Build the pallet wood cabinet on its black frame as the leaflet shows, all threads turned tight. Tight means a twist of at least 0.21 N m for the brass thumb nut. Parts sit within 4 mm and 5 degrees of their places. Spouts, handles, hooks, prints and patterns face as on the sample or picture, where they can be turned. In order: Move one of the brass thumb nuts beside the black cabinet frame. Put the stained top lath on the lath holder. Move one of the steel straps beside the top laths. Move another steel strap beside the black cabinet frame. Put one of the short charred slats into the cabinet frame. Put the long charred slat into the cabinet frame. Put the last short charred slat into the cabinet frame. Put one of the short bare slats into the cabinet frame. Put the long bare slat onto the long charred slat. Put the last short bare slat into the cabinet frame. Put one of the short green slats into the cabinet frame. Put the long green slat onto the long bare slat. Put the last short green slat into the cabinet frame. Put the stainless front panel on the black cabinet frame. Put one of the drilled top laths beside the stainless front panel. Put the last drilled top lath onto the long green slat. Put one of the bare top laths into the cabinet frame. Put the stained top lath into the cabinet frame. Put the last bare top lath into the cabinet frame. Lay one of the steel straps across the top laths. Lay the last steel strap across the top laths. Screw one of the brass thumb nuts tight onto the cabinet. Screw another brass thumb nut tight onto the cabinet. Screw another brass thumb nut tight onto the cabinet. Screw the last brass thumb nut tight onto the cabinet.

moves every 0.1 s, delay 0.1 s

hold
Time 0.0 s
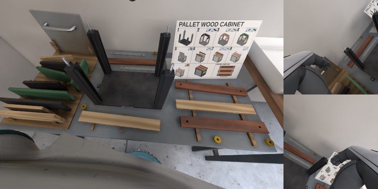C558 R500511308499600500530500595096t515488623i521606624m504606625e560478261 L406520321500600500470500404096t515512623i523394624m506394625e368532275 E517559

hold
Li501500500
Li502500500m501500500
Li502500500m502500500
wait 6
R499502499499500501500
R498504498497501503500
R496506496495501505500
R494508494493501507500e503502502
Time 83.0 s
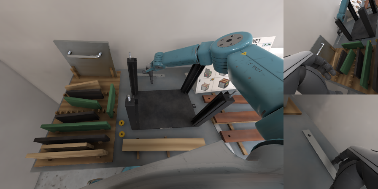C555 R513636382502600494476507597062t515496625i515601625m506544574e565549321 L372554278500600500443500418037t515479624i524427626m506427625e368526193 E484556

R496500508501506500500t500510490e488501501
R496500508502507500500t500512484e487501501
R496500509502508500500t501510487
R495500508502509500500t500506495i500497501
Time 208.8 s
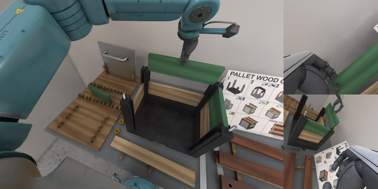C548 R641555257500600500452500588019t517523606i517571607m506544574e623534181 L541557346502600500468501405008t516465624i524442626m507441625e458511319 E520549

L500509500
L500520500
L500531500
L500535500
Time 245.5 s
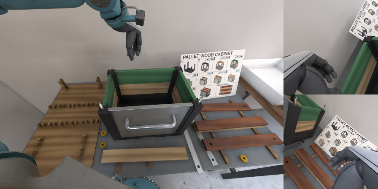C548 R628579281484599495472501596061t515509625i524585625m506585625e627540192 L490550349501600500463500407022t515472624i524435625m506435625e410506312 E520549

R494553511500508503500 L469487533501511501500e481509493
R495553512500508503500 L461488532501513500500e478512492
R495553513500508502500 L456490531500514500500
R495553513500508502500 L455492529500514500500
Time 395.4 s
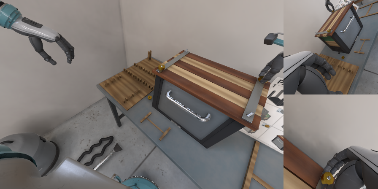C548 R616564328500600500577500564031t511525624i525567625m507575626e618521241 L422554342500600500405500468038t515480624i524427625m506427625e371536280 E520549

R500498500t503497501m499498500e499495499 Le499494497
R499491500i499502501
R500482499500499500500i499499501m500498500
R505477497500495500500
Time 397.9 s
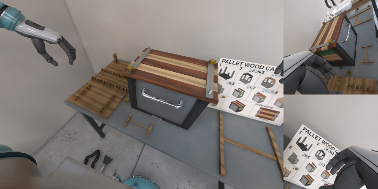C548 R624559323500600500560500580038t515520625i524573626m506574625e623523236 L423555343500600500405500468038t515480624i524427625m506427625e370537276 E520549

B500523423
B500523424
B501522428
B501521433
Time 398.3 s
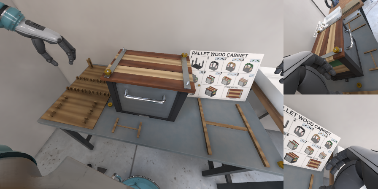C548 R624559323500600500560500580038t515520625i524573626m506574625e623523236 L423555343500600500405500468038t515480624i524427625m506427625e370537277 E520549

B500519438
R500500500 B500516445
B500514453
B500511462
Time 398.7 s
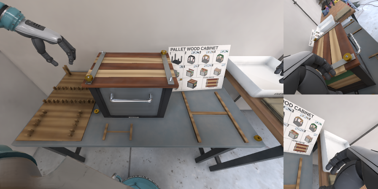C548 R624559323500600500560500580038t515520625i524573626m506574625e623523234 L423555343500600500405500468038t515480624i524427625m506427625e370537278 E520549

B500508472
B500505483
B500503493
hold
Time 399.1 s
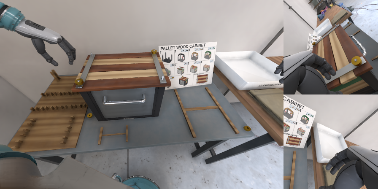C548 R624559323500600500560500580038t515520625i524573626m506574625e623523232 L423555343500600500405500468038t515480624i524427625m506427625e371537280 E520549

hold
hold
hold
hold
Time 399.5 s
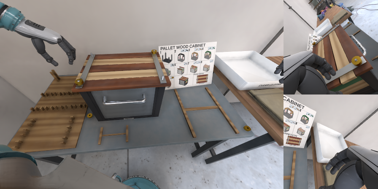C548 R624559323500600500560500580038t515520625i524573626m506574625e622523232 L423555343500600500405500468038t515480624i524427625m506427625e371537280 E520549

R502493498500499500500
R506487496500498500500
R515487491500496500500
R522493486500494500500
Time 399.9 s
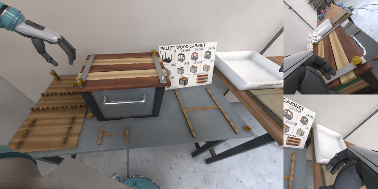C548 R626555322500600500558500581038t515520625i524573626m506574625e623522231 L423556343500600500405500468038t515480624i524427625m506427625e371537280 E520549

R526504484500492500500
R526517484500491500500
R523533485500489500500
R520543486500488500500
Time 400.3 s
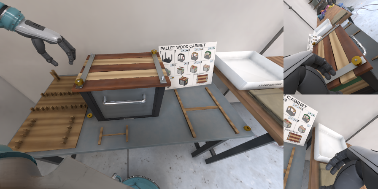C548 R636559315500600500548500588038t515520625i524573626m506574625e626525223 L423556343500600500405500468038t515480624i524427625m506427625e371537280 E520549

R516550489500488500500e505517483
R512552493500488500500e503515488
R508554496500488500500e502517495
R505555497500488500500e501517498
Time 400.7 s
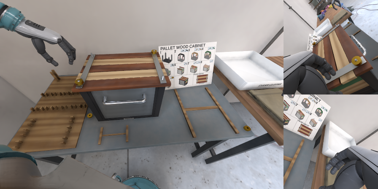C548 R643581311500600500531500595038t515520625i524573626m506574625e628533216 L423556343500600500405500468038t515480624i524427625m506427625e371537280 E520549

R503554498500487500500
R503554499500487500500
R502554499500487500500
R502554499500487500500
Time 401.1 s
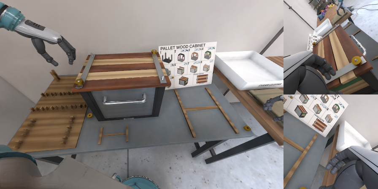C548 R644604310500600500512501599038t515520625i524573626m506574625e628541217 L423556343500600500405500468038t515480624i524427625m506427625e371537280 E520549

R502552499501488500500
R501549499501489500500
R501539499500492499500
R500527499500496499500e496512510
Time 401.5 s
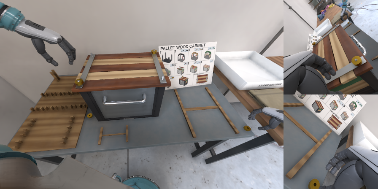C548 R645626310499600500495500600038t515520625i524573626m506574625e626552222 L423556343500600500405500468038t515480624i524427625m506427625e371537280 E520549

R500514500
hold
R500501500
hold
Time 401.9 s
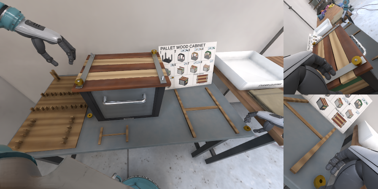C548 R645632310500600500493500600038t515520625i524573626m506574625e625555225 L423556343500600500405500468038t515480624i524427625m506427625e371537280 E520549

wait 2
R500504499
R499509498500499500500
R499512498
R500512499
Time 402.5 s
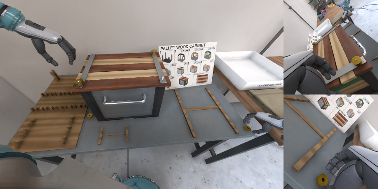C548 R645634309500600500492500600038t515520625i524573626m506574625e624556225 L423556343500600500405500468038t515480624i524427625m506427625e371537280 E520549

R500511500
R500509500
hold
R500501500
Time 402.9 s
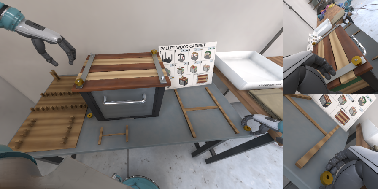C548 R645638309500600500492500600038t515520625i524573626m506574625e623559226 L423556343500600500405500468038t515480624i524427625m506427625e371537280 E520549

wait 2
Rt500505500i500494500m500495500
hold
Rt500505500i500494500m500495500
Rt500505500i500494500m500495500
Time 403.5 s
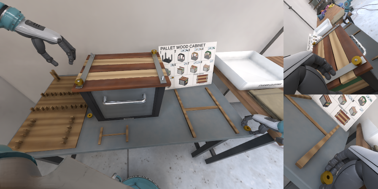C548 R645638309500600500492500600029t515524625i524568626m506569625e623559226 L423556343500600500405500468038t515480624i524427625m506427625e371537280 E520549

Rt500505500i500494500m500495500
Rt500502500i500499500m500495500
Rt501503499i499498499m500499499
Rt501509498i499496499m500498499
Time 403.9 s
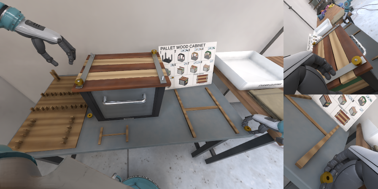C548 R645638309500600500492500600024t515526625i524565626m506565626e623559226 L423556343500600500405500468038t515480624i524427625m506427625e371537280 E520549

Rt501513496i499493498m500496498
Rt501512497m500495498
R500496500t501512497i499493498m500494498
R500489500i499493498
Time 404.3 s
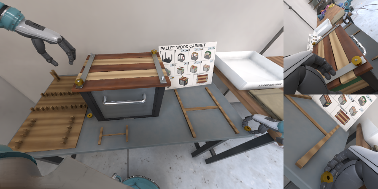C548 R645638309500600500492500600022t515528624i524564626m506566625e623559226 L423556343500600500405500468038t515480624i524427625m506427625e371537280 E520549

R496481501500499500500
R488475503500497500500t501512497
R478470504500494500500t501513497i499493498
R469465506500491501500i499492498
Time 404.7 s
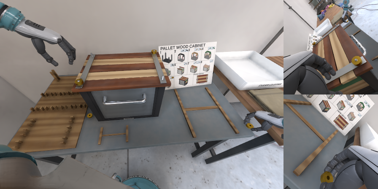C548 R641629310500600500489500599021t515528624i524564625m507565625e625555224 L423556343500600500405500468038t515480624i524427625m506427625e371537280 E520549

R464462507500490501500m499494498e504480497
R462462508499490500500
R461463508499489500500
R460464508500489500500
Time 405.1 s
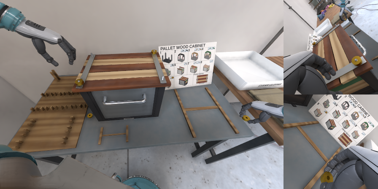C548 R626614313501600500475500597021t515528624i524563626m506565625e627547222 L423556343500600500405500468038t515480624i524427625m506427625e371537280 E520549

R459465508500489501500
R458466508500489501500
R457467508500489500500e498487512
R456469508500490500500e496486517
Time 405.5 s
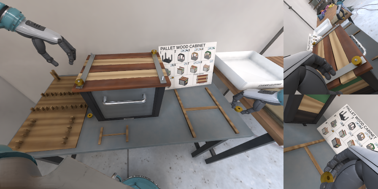C548 R608599317500600500459500591021t515528624i524563626m506565625e626542225 L423556343500600500405500468038t515480624i524427625m506427625e371537280 E520549

R456470508500490501500e495488517
R455470508500489501500e493488520
R455471508500489500500
R455470509500490500500
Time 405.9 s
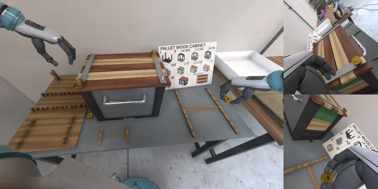C548 R588585320500600500445500583021t515528624i524563626m506565625e624536232 L423555343500600500405500468038t515480624i524427625m506427625e371537280 E520549

R456471509500490500500
R456470509500489501500
R456470508500489501500e483484527
R456469508500490500500e481481526
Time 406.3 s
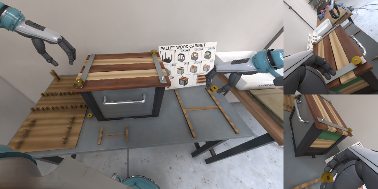C548 R569572325500600500432500574021t515528624i524563626m506565625e619532243 L423556343500600500405500468038t515480624i524427625m506427625e371537280 E520549

R455470508500490500500
R455471509500490500500
R454473509500489500500
R453475509500489501500
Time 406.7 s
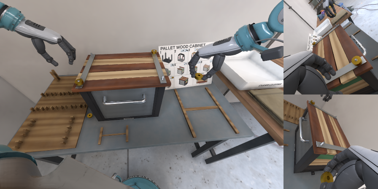C548 R550560328501600500422501562021t515528624i524563626m506565625e610524255 L423556343500600500405500468038t515480624i524427625m506427625e371537280 E520549

R453481509500489501500e468488525
R455490508500490500500
R460500507501491500500
R465510506501493500500
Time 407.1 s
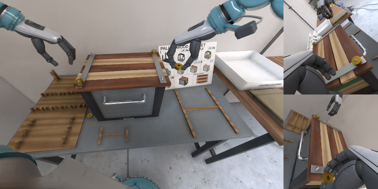C548 R530553332500600499413500549021t515528624i524563626m506565625e596520267 L423555343500600500405500468038t515480624i524427625m506427625e371537280 E520549

R475517505500495500500
R486519503500497500500
R495516501
R499508500
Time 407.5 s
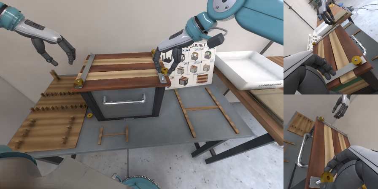C548 R521560334500600500410501543021t515528624i524563626m506565625e589523272 L423555343500600500405500468038t515480624i524427625m506427625e371537280 E520549

hold
hold
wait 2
R501501500
R501502500
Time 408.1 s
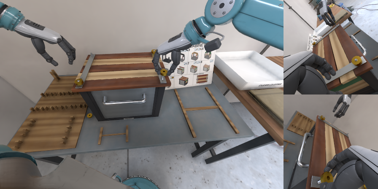C548 R521561334500600500410500543021t515528624i524563626m506565625e589524273 L423555343500600500405500468038t515480624i524427625m506427625e371537280 E520549

R501504500
R501505500
R500506500
R500500500
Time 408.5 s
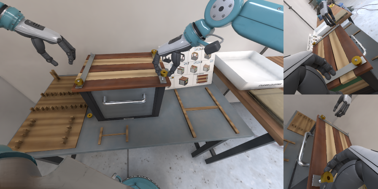C548 R521562334500600500410500543021t514528624i524563625m506565625e589525273 L423555343500600500405500468038t515480624i524427625m506427625e371537280 E520549

hold
hold
hold
hold
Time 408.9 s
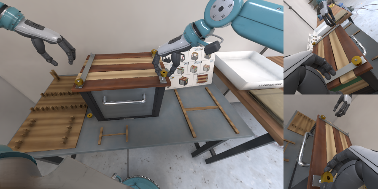C548 R521562334500600500410500543021t514528624i525563626m506565625e589525273 L423555343500600500405500468038t515480624i524427625m506427625e371537280 E520549

hold
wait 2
R500501500
R500502500
R501503500
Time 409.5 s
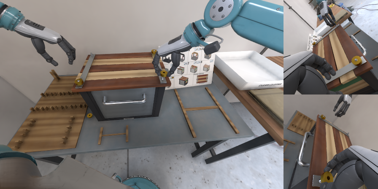C548 R521563334500600500410500543021t514528624i525563626m506565625e589525273 L423555343500600500405500468038t515480624i524427625m506427625e371537280 E520549

R501503500
R500503500
R500503500t503513497i498492498m501494498
hold
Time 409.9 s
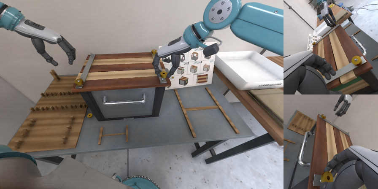C548 R521564334500600500410500543021t514528624i525563626m506565625e589526273 L423555343500600500405500468038t515480624i524427625m506427625e371537280 E520549

R501502500
R500502500
R500502500
R500502500
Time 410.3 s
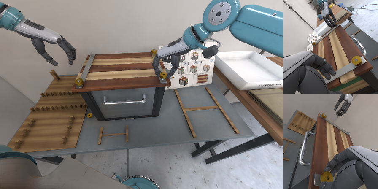C548 R521565334500600500410500543021t516528625i524564626m507565625e590526273 L423555343500600500405500468038t515480624i524427625m506427625e371537280 E520549

R500502500
R501502499
R501502499t500513496
R501503500
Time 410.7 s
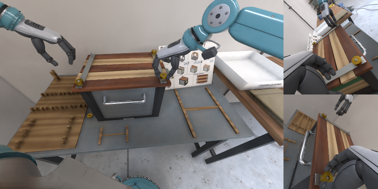C548 R521565334500600500410500543021t516529624i524564626m507566625e590527273 L423555343500600500405500468038t515480624i524427625m506427625e371537280 E520549

hold
hold
R501503500
hold
R500503500
R500502500
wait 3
R500500500
hold
R501500501
R502499500
